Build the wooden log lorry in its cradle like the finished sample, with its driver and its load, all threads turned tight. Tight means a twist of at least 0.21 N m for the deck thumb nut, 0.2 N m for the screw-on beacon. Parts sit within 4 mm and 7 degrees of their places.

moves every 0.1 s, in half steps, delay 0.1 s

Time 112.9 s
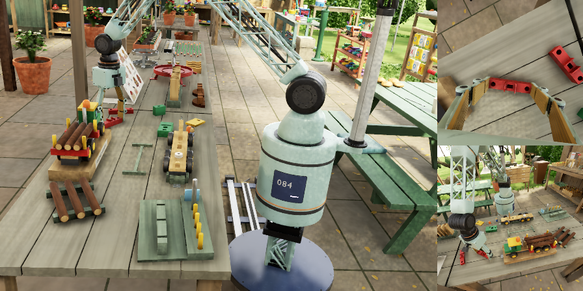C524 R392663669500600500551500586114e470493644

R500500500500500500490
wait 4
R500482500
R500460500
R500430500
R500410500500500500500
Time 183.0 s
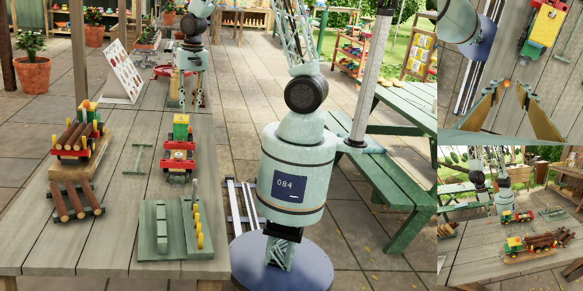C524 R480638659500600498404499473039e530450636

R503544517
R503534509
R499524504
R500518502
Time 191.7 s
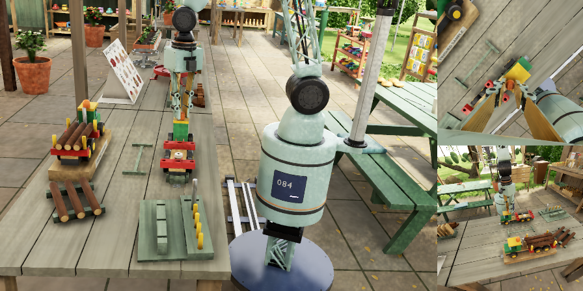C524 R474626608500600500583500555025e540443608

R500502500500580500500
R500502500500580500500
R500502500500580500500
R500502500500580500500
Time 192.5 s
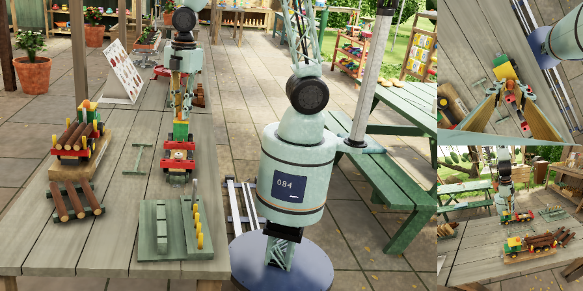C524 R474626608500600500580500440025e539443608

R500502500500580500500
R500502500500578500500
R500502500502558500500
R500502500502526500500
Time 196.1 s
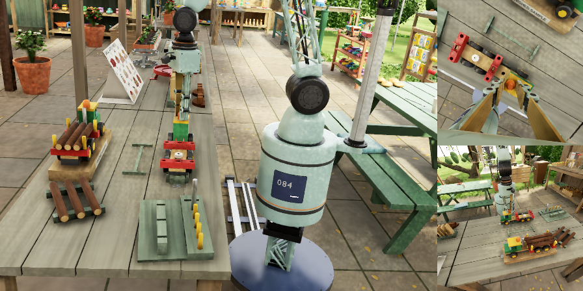C524 R474626608500600500450500587035e540443608

R500500500500420500500
R500500500500420500500
R500500500500422500500
R500500500500422500500
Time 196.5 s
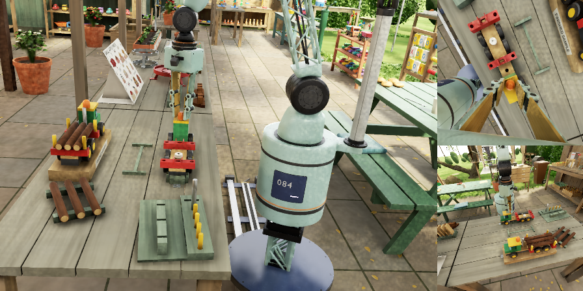C524 R474626608500600500410500543035e540443608

R500500500500420500500
R500500500500420500500
R500500500500422500500
R500500500500422500500
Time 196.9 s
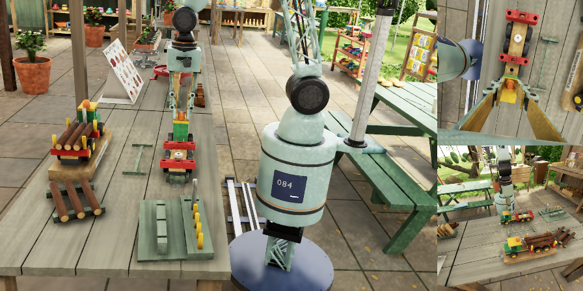C524 R474626608500600500401500483035e539443608

R500500500500420500500
R500500500500420500500
R500498500500422500500
R500500500500446500500
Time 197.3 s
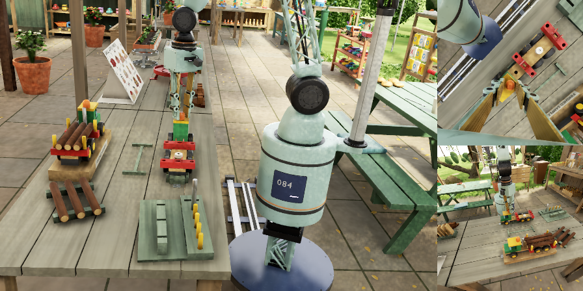C524 R474626608500600500429500430035e539443608

R500500500500478500500
hold
R500500500500502500464
hold
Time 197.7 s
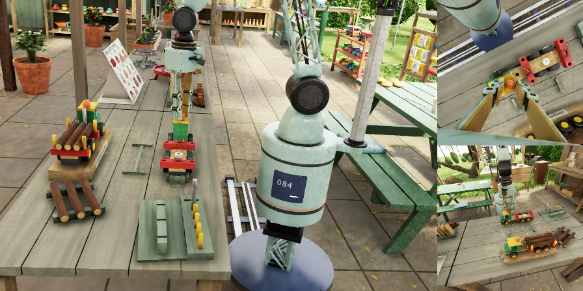C524 R474626608500600500448500414035e539443608

R500500500
hold
hold
R500500500500524500500
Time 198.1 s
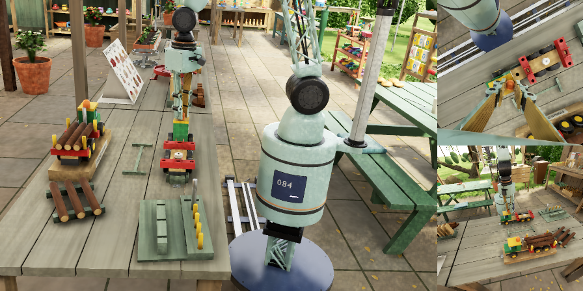C524 R474626608500600500448500415025e539443608

R500500500500556500500
R500500500500576500500
R500500500500580500500
R500500500500578500500
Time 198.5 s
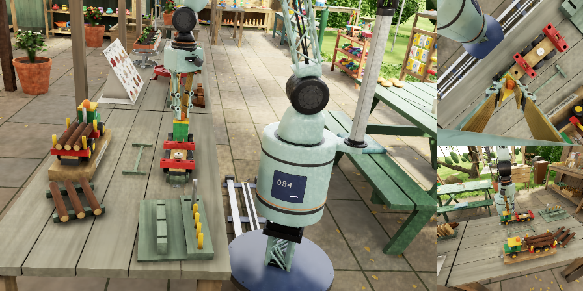C524 R474626608500600500421500439025e539443608

R500500500500578500500
R500500500500580500500
R500500500500580500500
R500500500500578500500
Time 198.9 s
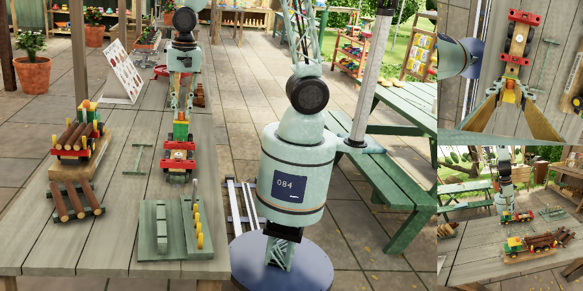C524 R474626608500600500400500495025e539443608

R500500500500578500500
R500500500500580500500
R500500500500580500500
R500500500500580500500
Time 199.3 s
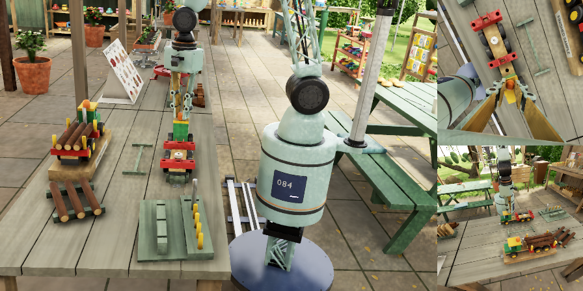C524 R474626608500600500415500553025e539443608

R500500500500578500500
R500500500500578500500
R500500500500580500500
R500500500500580500500
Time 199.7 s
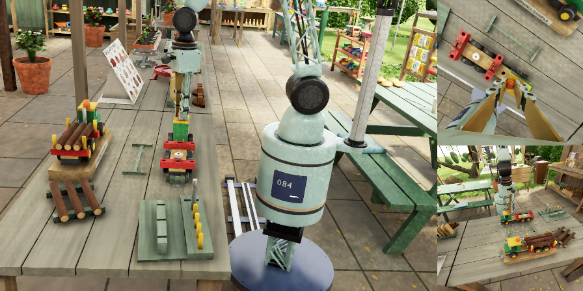C524 R474627608500600500460500592025e539443608

R500500500500580500500
R500500500500578500500
R500500500500578500500
R500500500500580500500
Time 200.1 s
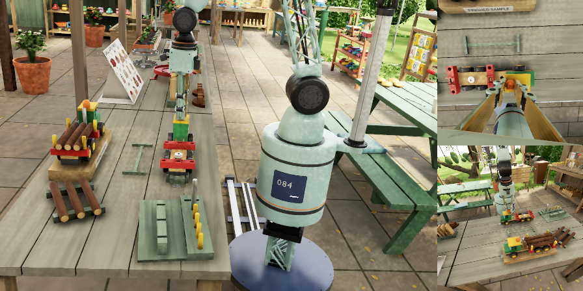C524 R474627608500600500520500598025e539443608

R500500500500580500500
R500500500500580500500
R500500500500578500500
R500500500500578500500
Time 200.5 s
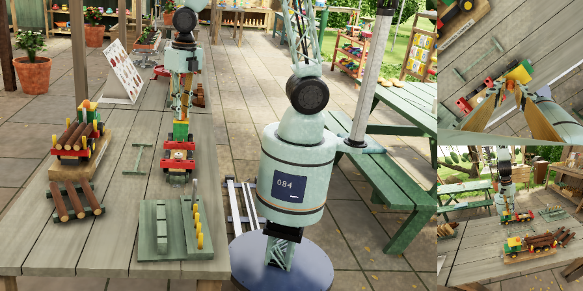C524 R474627608500600500572500569025e539443608

R500500500500578500500
R500500500500580500500
R500500500500580500500
R500500500500580500500
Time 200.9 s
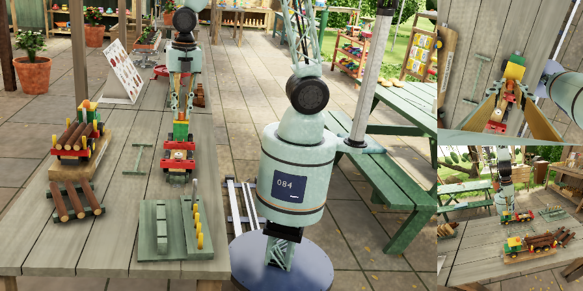C524 R474627608500600500600500508025e539443608

R500500500498580500500
R500500500500578500500
R500500500500578500500
R500500498500578500500
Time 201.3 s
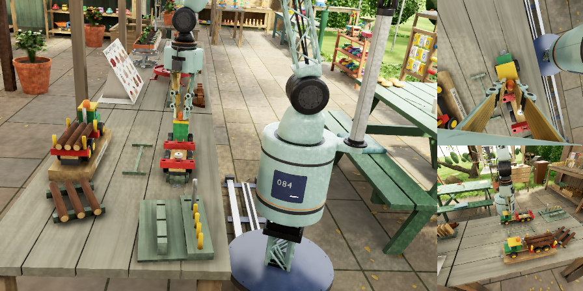C524 R474627608500600500590500456025e539443608

R500500500500580500500
R500500500500580500500
R500500500500580500500
R500500500500566502500
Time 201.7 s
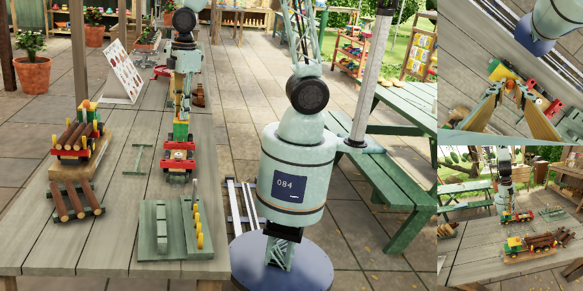C524 R474627608500600500549500413025e539444608

R500500500500534500500
R500500500500510500500
hold
hold
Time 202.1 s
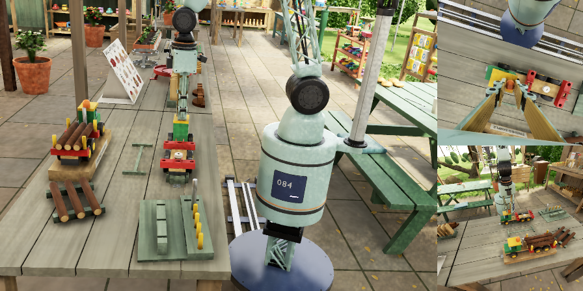C524 R474627608500600500520500402025e539443608

R500500500500500500510
hold
hold
hold
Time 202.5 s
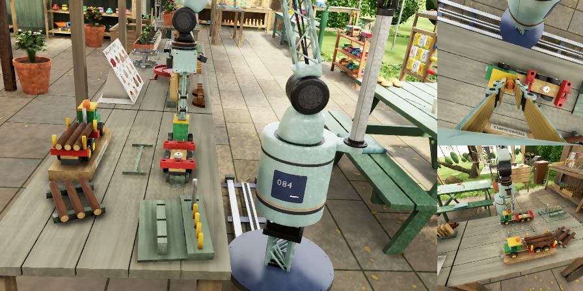C524 R474627608500600500520500402031e539443608

hold
hold
R500500500500486500500
R500500500500456500500
R500500500500430500500
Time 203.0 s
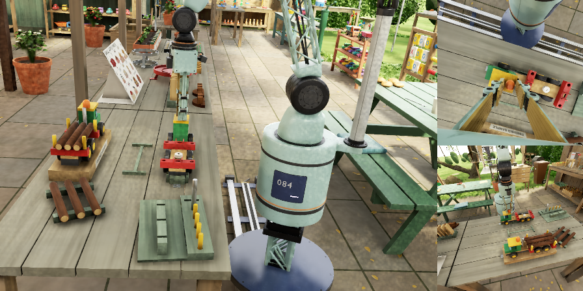C524 R474627608500600500524500403035e539443608

R500500500500422500500
R500500500500422500500
R500500500500420500500
R500500500500420500500
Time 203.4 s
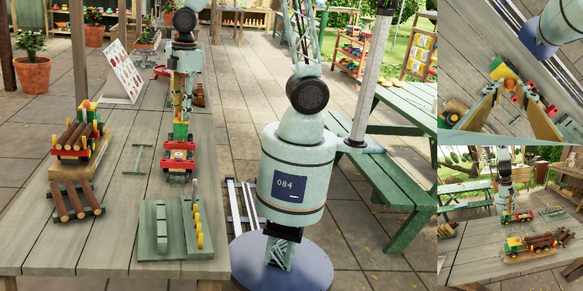C524 R474627608500600500572500430035e539443608

R500500500500422500500
R500500500500422500500
R500500500500420500500
R500500500500420500500
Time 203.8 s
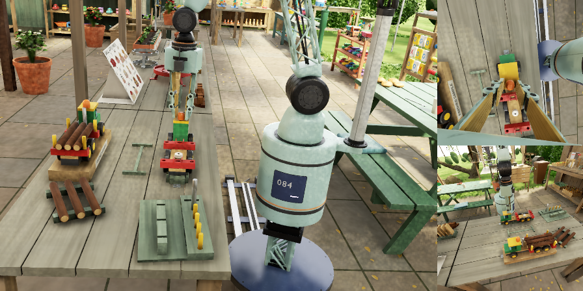C524 R474627608500600500599500484035e539443608

R500500500500422500500
R500500500500422500500
R500500500500420500500
R500500500500420500500
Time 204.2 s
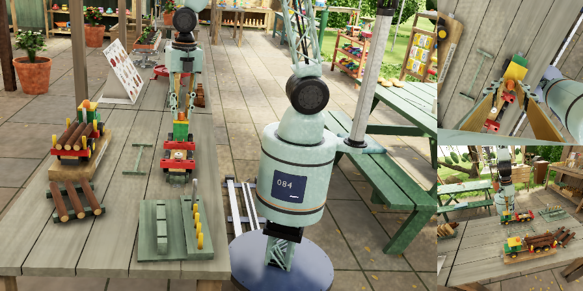C524 R474627608500600500590500543035e539443608

R500500500500422500500
R500500500500422500500
R500500500500420500500
R500500500500420500500
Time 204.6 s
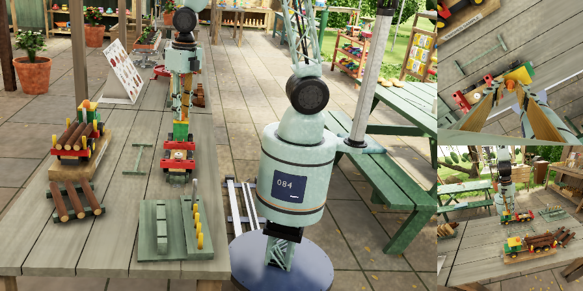C524 R474627608500600500549500587035e539443608

R500500500500420500500
R500500500500422500500
R500500500500422500500
R500500500502420500500
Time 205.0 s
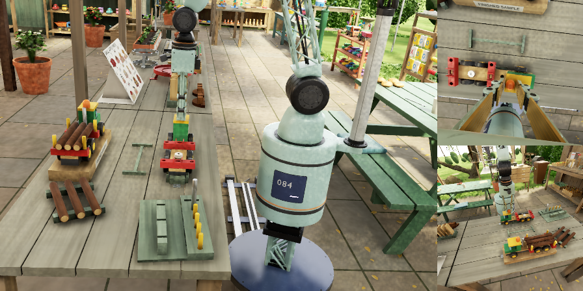C524 R474627608500600499491500600035e539443608

R500500500502420500500
R500500500500422500500
R500500500500422500500
R500500500500422500500
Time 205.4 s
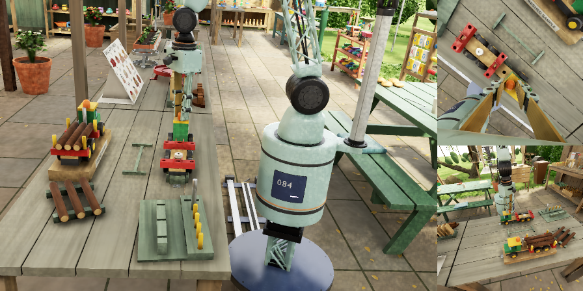C524 R474627608500600500435500576035e539443608

R500500500500420500500
R500500500500420500500
R500500500500422500500
R500500500500422500500
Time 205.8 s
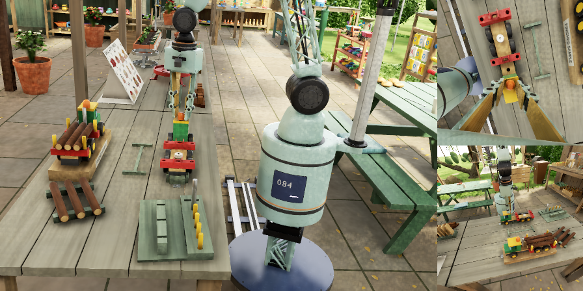C524 R474627608500600500403500525035e539443608

R500500500500422500500
R500500500500420500500
R500500500500420500500
R500500500500422500500
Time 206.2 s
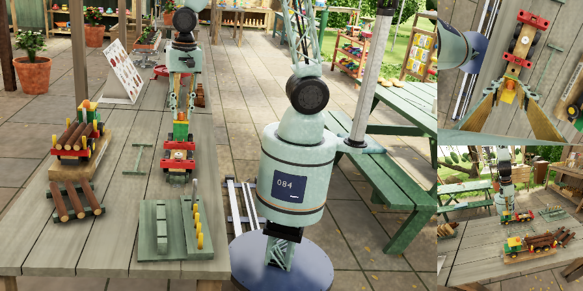C524 R474627608500600500409500458035e539443608

R500500500500422500500
R500500500500424500500
R500500500500452500500
R500500500500482500500
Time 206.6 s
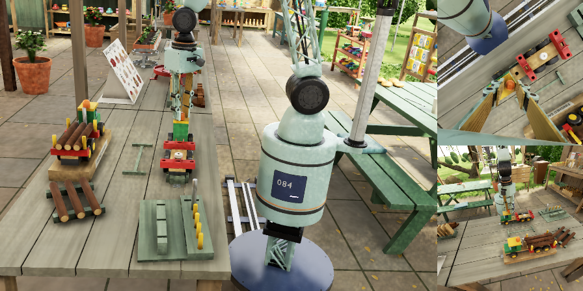C524 R474627608500600500442500419035e539443608

R500500500500498500500
R500500500500502500464
hold
hold
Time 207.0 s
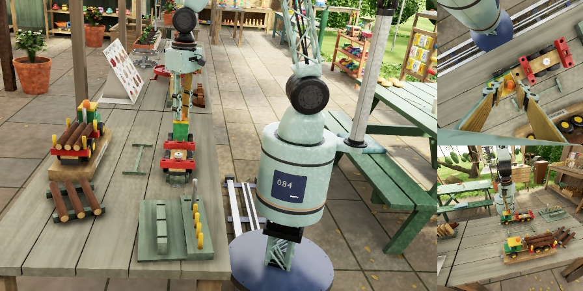C524 R474627608500600500448500415035e539443608

hold
R500500500500504500500
R500500500500530500500
R500500500500562500500
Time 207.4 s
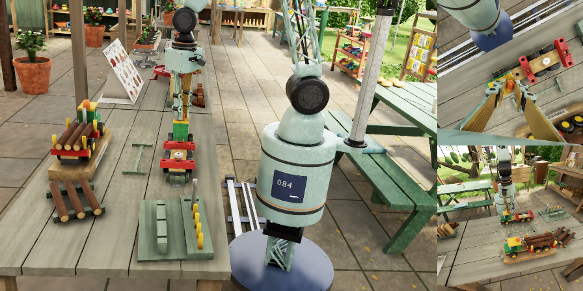C524 R474627608500600500447500415025e539443608

R500500500500576500500
R500500500500578500500
R500500500500580500500
R500500500500580500500
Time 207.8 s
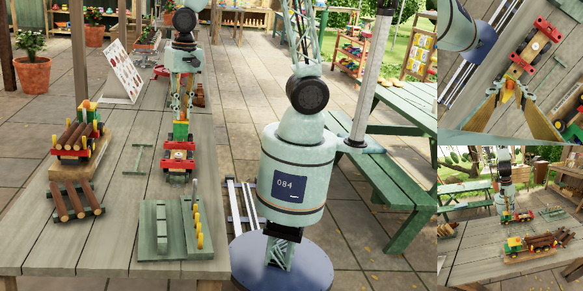C524 R474627608500600500412500453025e539443608

R500500500500578500500
R500500500500580500500
R500500500500580500500
R500500500500580500500
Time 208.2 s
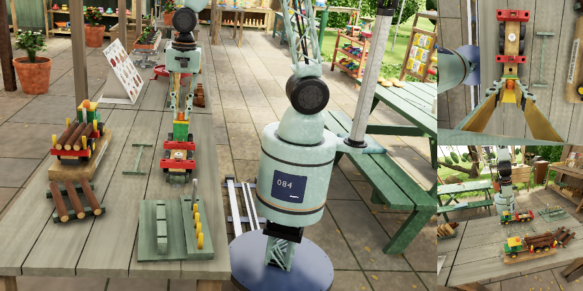C524 R474627608500600500401500513025e539443608

R500500500500578500500
R500500500500578500500
R500500500500580500500
R502500500500580500500
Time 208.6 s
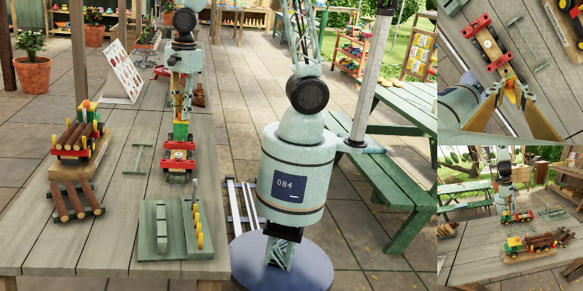C524 R474627608500600500426500567025e539444608

R502500500500578500500
R502500500500578500500
R500500500500580500500
R500500500500580500500
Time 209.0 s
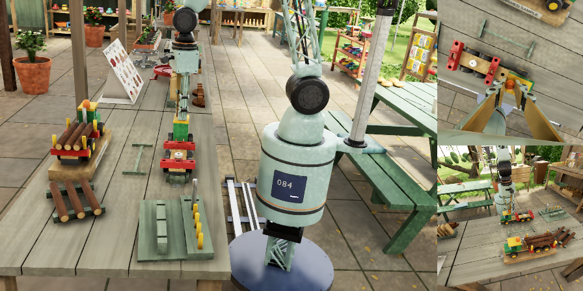C524 R474627608499600500477500597025e539443608

R500500500500580500500
R500500500500578500500
R500500500500578500500
R500500498500580500500
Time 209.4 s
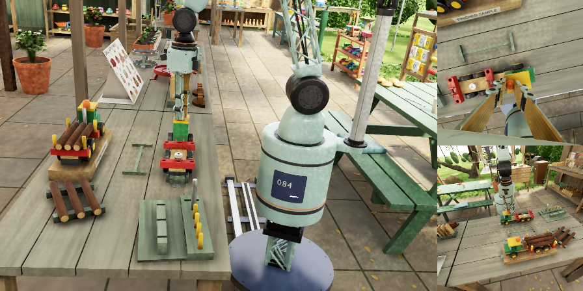C524 R474627608500600500537500593025e539444608

R502500498500580500500
R500500498500578500500
R500500500500578500500
R500500500498580500500
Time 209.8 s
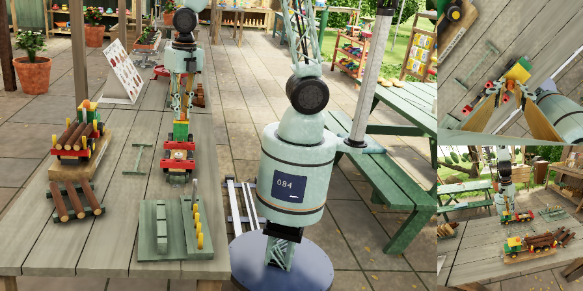C524 R474627608500600500584500555025e539444608

R500500500498580500500
R500500498500578500500
R500500498500578500500
R500500498500580500500
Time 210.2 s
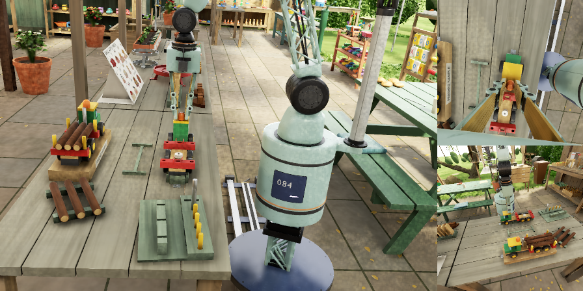C524 R474627608500600500600500497025e539444608

R498500500500580500500
R498500500500578500500
R498500500500578500500
R500500500500580502500
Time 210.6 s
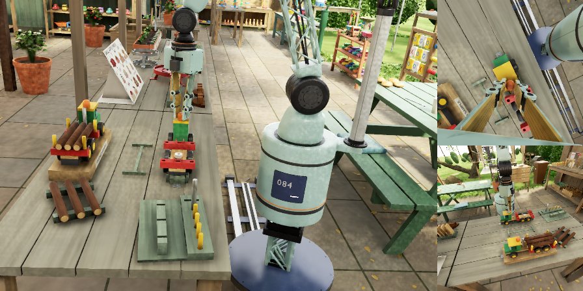C524 R474627608500600500581500441025e539444608

R500500500500580502500
R498500500500578502500
R498500500500560500500
R498500500500530500500
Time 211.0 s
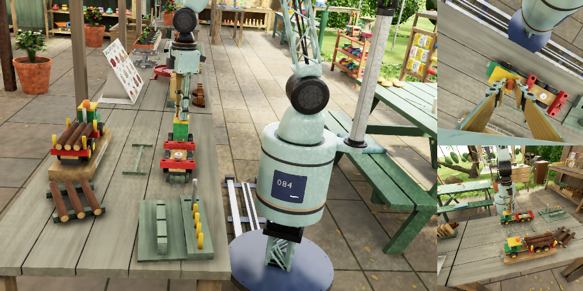C524 R474627608500600500532500405025e539444608

hold
hold
R500500500500498500510
R500500500500498500509
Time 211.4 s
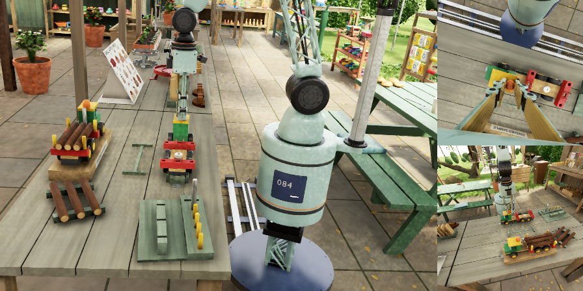C524 R474627608500600500520500402025e539444608

hold
hold
R500500500500496500500
R500500500500466500500
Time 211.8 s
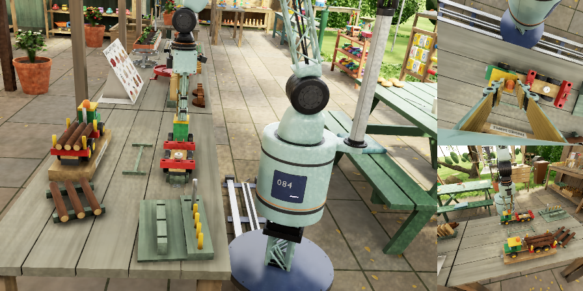C524 R474627608500600500521500402034e539444608

R500500500500436500500
R500500500500422500500
R500500500500420500500
R500500500500420500500
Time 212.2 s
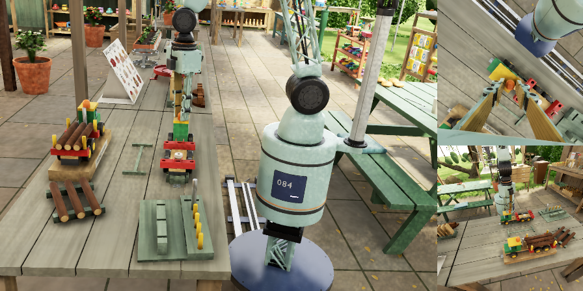C524 R474627608500600500563500422034e539444608

R500500500500422500500
R500500500500422500500
R500500502500420500500
R500500502500420500500
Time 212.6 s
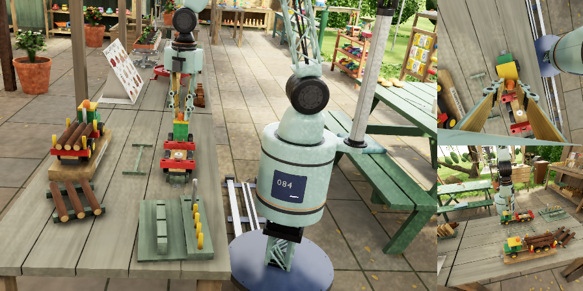C524 R474627608500600500596500472034e539444608

R500500500500422500500
R500500498500422500500
R500500500500420500500
R500500500500420500500
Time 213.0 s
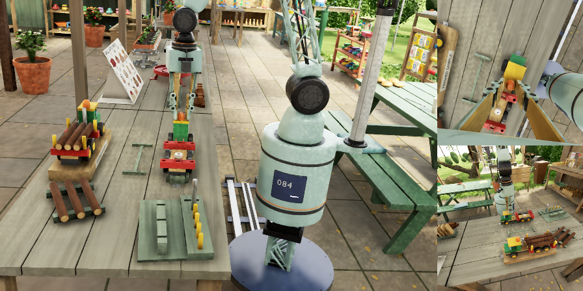C524 R474627608500600500595500532034e539444608

R500500500500422500500
R500500500500422500500
R500500500500420500500
R500500500500420500500
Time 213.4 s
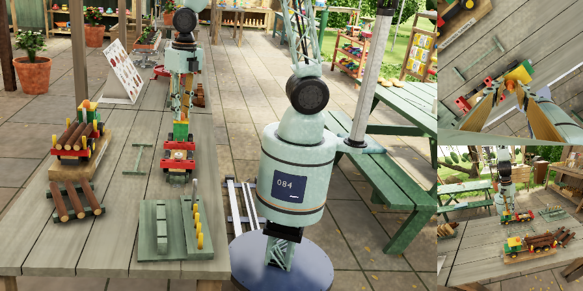C524 R474627608499600500559500581034e539443608

R500500500500422500500
R500500500500422500500
R500500500500420500500
R500500500502420500500
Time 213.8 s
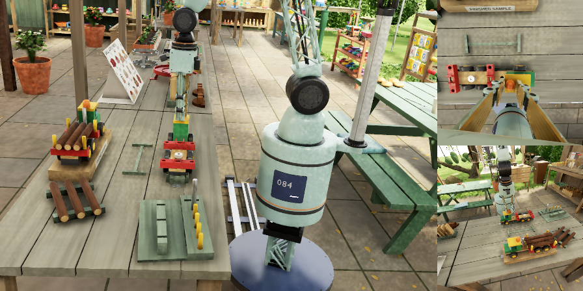C524 R474627608500600499495501600034e539444608

R500500500502422500500
R500500500500422500500
R500500502500420500500
R500500500500420500500
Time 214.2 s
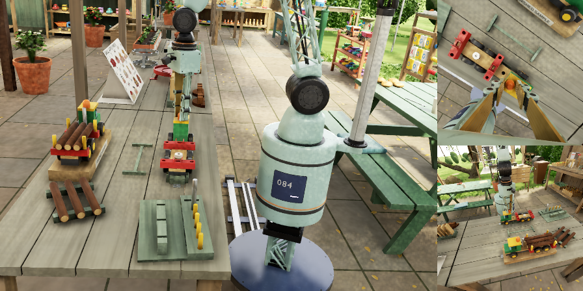C524 R474627608500600500439500579034e539444608

R500500500500422500500
R500500500500422500500
R500500500500420500500
R500500500500420500500
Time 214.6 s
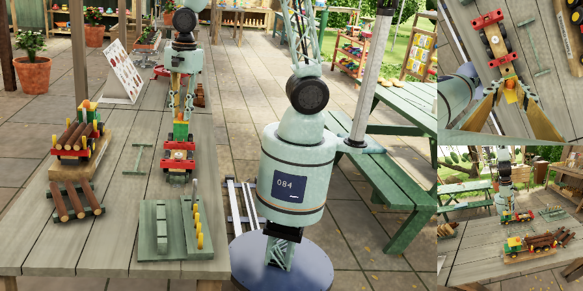C524 R474627608500600500407500537034e539444608

R500500500500422500500
R500500500500422500500
R500500500500420500500
R500500500500420500500
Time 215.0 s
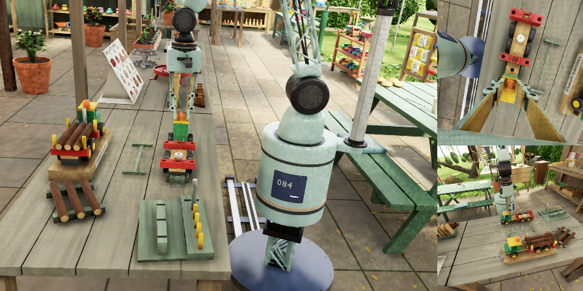C524 R474627608500600500403500477034e539444608

R500500500500422500500
R500500500500422500500
R500500500500422500500
R500500500500442500500
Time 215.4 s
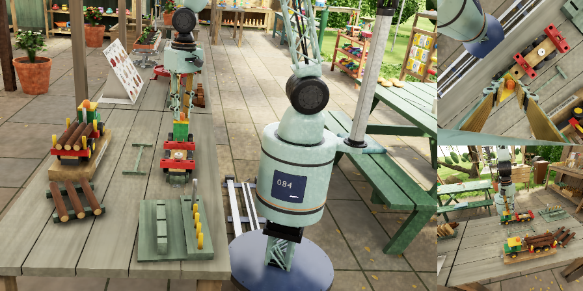C524 R474627608500600500433500426034e539444608

R500500500500474500500
hold
R500500500500500500465
hold
